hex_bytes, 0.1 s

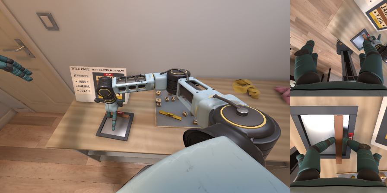R -164 536 314, 1 100 -1, 16 1 99, 13, tips 19 -14 131, 19 15 132, -19 94 114, -19 -94 114. L -437 218 235, 0 100 0, 81 0 59, 112, tips 19 66 131, 19 -66 131, -19 -66 131, -19 66 131. Base. Head -36 50. Camera 600, 0 77 64, 100 0 0

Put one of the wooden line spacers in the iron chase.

8337E7800800800800FF2800800800800800800800800800800800800800800800800800800000800800800800800800800800800800800800800800800800800
